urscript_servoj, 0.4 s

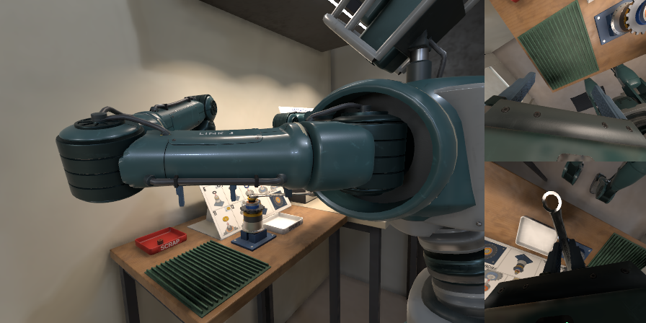R joints 100 27 -91 116 99 -90 49, 360 -59 1032, 1 -2 -100, -64 77 -2, 17. L joints 92 53 -75 115 99 -104 -156, 401 216 1072, 0 -1 -100, -62 -78 1, 110. Torso joints 415. Base. Camera -59 558 1227, 70 -71 -13, -72 -70 -6
servoj([1.7535, 0.4793, -1.5948, 2.0232, 1.7343, -1.5706, 0.8495]) # right
rq_move(216) # right
servoj([1.6105, 0.9289, -1.3167, 1.9987, 1.7210, -1.8160, -2.7173]) # left
rq_move(0) # left
set_torso([0.415])
set_base([0.000, 0.000, 0.0000])

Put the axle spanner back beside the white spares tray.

servoj([1.7539, 0.4622, -1.5941, 2.0178, 1.7403, -1.5661, 0.9005]) # right
rq_move(237) # right
servoj([1.6097, 0.9334, -1.3158, 1.9999, 1.7214, -1.8151, -2.7204]) # left
set_base([0.000, 0.000, 0.0005])
